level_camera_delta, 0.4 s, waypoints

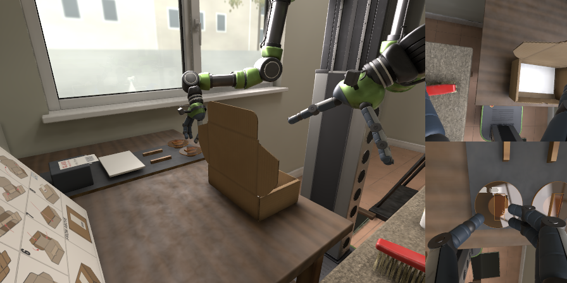R -92 315 938, -19 98 -3, -64 -10 76, 35, tips 0 -27 145, 12 26 146, -12 26 146. L 242 166 452, -48 86 -19, -57 -14 81, 126, tips 0 103 127, 12 -103 129, -12 -103 129. Base. Camera 410, -1 34 94, 100 2 0

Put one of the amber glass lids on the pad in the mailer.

R486505510502508498499t500500500i500500500m500500500 L500500500t500500500i500500500m500500500 B500500500
